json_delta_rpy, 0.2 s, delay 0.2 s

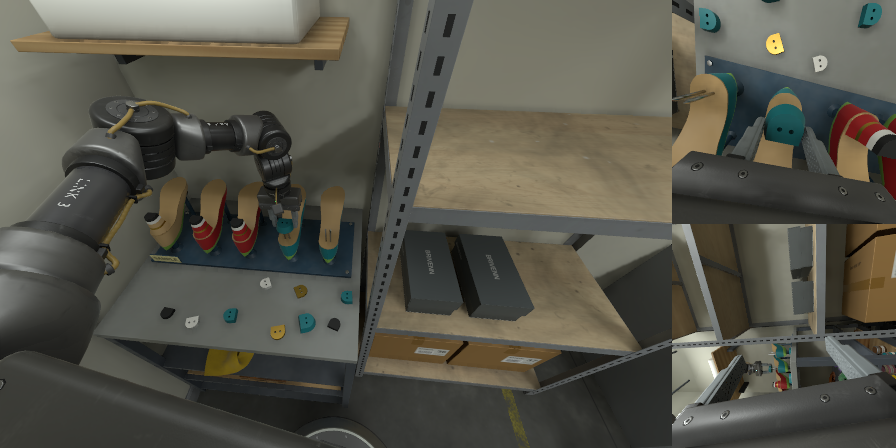R 75 -215 -26, 99 9 10, 11 -11 -99, 110. L 610 291 189, 0 0 -100, -15 99 0, 52. Base. Camera 128 19 749, 67 16 -73, 23 -97 0

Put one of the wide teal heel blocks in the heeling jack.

{"left": {"position": {"x": 0.0, "y": -0.4, "z": -20.2}, "grip": 0.44}}
